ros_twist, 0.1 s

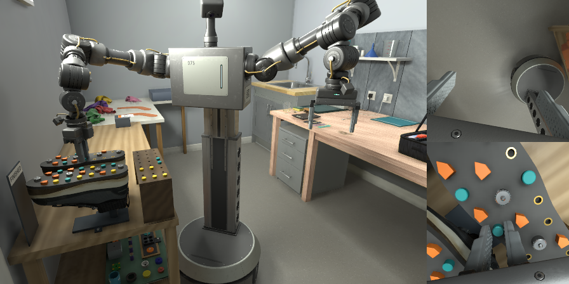R 577 -309 201, 0 1 -100, -97 -25 0, 18. L 366 516 328, 0 0 -100, 0 -100 0, 110. Base. Camera 1236 421 569, -89 -31 -34, -33 95 -1

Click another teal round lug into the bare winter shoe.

right_twist: {linear: {x: 0.002, y: 0.000, z: 0.031}, angular: {x: 0.00, y: 0.00, z: 0.00}}
right_gripper: {position: 0.028}
left_twist: {linear: {x: 0.000, y: 0.000, z: 0.000}, angular: {x: 0.00, y: 0.00, z: 0.00}}
left_gripper: {position: 0.110}
cmd_vel: {linear: {x: 0.000, y: 0.000}, angular: {z: 0.00}}
